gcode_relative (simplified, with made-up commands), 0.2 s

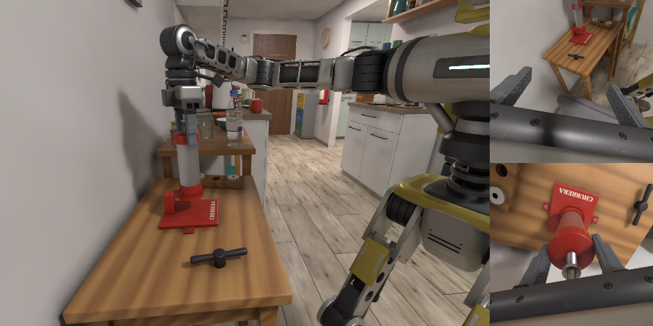R 480 -378 975, 0 0 -100, -10 99 0, 59. L 349 227 1117, 29 -85 -45, -91 -10 -40, 110. Base. Camera 609 168 1100, -44 -83 -33, -88 47 0

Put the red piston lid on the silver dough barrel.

T1 G91 G1 X-0.8 Y-0.1 Z-0.7 A0.0 B0.0 C0.0 S48.7
